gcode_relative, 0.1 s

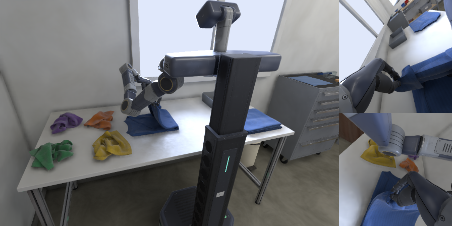R 308 222 996, -2 -10 -99, 22 97 -10, 0, tips 15 38 124, 21 52 126, 8 53 126, -13 47 121, -28 49 109. L 516 223 998, 4 -17 -99, -22 96 -17, 0, tips 16 -37 125, 21 -52 126, 9 -52 126, -13 -48 122, -28 -49 109. Base. Camera -720 511 1491, 83 -31 -46, -33 -94 4

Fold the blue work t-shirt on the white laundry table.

T1 G91 G1 X0.2 Y12.0 Z-5.8 A-0.2 B-0.2 C0.0 S0.0
T2 G91 G1 X0.1 Y11.9 Z-6.3 A-0.3 B0.1 C0.0 S0.0
